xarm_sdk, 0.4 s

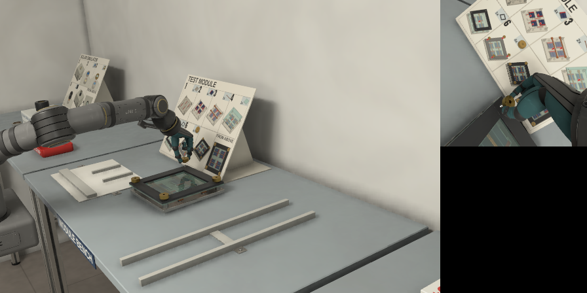R 647 -39 66, 0 0 -100, 97 26 0, 12, tips 13 22 104, 13 55 105, 5 38 52. Base. Camera -25 -1369 565, 49 82 -30, 84 -54 -8
arm.set_servo_cartesian([647.0, -38.8, 66.3, 180.0, -0.1, 104.9])
arm.set_gripper_position(126)
arm.move_thumb(12.5, 21.9, 104.1)
arm.move_index(13.0, 55.2, 105.0)
arm.move_middle(5.3, 37.7, 52.5)
base.move(0.0, 0.0, 0.0)

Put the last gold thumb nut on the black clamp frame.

arm.set_servo_cartesian([645.8, -37.6, 62.3, 180.0, -0.1, 104.9])
arm.set_gripper_position(0)
arm.move_thumb(14.5, 29.9, 102.1)
arm.move_index(13.7, 48.5, 103.5)
arm.move_middle(5.3, 37.7, 52.4)
base.move(0.1, -0.1, 0.0)
